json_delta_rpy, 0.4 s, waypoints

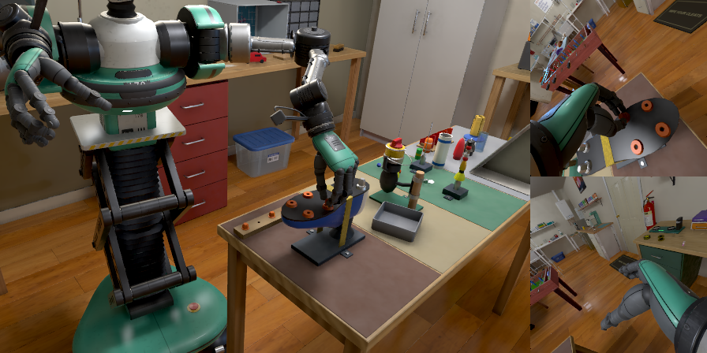R 527 -187 409, 63 56 -54, 70 -72 6, 96, tips 15 -12 123, 21 106 124, 4 106 125, -13 107 122, -28 104 102. L 562 272 171, 0 0 -100, -99 -15 0, 10, tips 15 -34 124, 24 -60 125, 6 -59 126, -10 -40 66, -21 -39 59. Base. Camera 1136 -254 614, -75 47 -46, 51 86 5

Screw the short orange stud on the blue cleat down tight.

{"right": {"position": {"x": -0.3, "y": 0.2, "z": 0.2}}, "left": {"position": {"x": -0.8, "y": 0.6, "z": -0.6}, "rotation": {"roll": -0.1, "pitch": 0.1, "yaw": -31.6}, "grip": 0.00, "thumb": {"thumb_x": 2.4, "thumb_y": -19.4, "thumb_z": -7.4}, "index": {"index_x": -1.6, "index_y": 8.4, "index_z": -3.1}, "middle": {"middle_x": -1.0, "middle_y": 10.6, "middle_z": -5.4}, "ring": {"ring_x": 0.0, "ring_y": 0.0, "ring_z": -3.0}, "little": {"little_x": 0.0, "little_y": 0.0, "little_z": -2.0}}, "base": {"forward": 0.0, "left": 0.1, "turn_left": 0.0}}
